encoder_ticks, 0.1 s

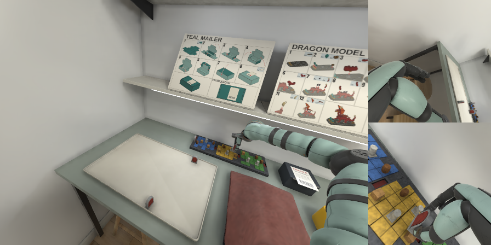R joints 12 101 -16 83 89 -57 69, 479 -651 88, -1 2 -100, 71 -71 -2, 17, tips 13 18 105, 13 58 106, 6 38 53. L joints -58 9 37 137 154 -80 46, 164 295 115, 35 -92 15, -85 -24 47, 81, tips 13 10 103, 18 -89 104, 3 -90 105. Torso joints 165. Base. Head -33 18. Camera 194 -52 525, 71 -51 -49, -52 -84 12
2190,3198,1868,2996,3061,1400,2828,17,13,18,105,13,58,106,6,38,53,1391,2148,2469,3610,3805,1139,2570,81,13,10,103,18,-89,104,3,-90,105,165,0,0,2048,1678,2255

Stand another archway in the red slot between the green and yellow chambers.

2179,3194,1854,2951,3055,1394,2868,2,14,30,102,14,46,103,6,37,53,1391,2148,2469,3610,3805,1139,2570,81,13,10,103,18,-89,104,3,-90,105,165,0,0,2048,1678,2255
